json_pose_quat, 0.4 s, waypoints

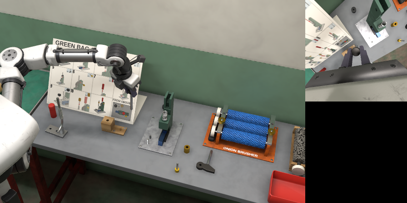R 764 -62 234, 29 -2 -96, -10 -100 -1, 23. Base. Camera -159 -794 1291, 60 41 -69, 57 -82 1
{"arm": {"position": [0.764, -0.062, 0.234], "rotation": [0.004, 0.988, -0.049, 0.146], "gripper": 0.023}, "base": [0.000, 0.000, 0.000]}

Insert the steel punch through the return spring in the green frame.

{"arm": {"position": [0.814, -0.182, 0.266], "rotation": [0.012, 0.982, -0.120, 0.146], "gripper": 0.000}}
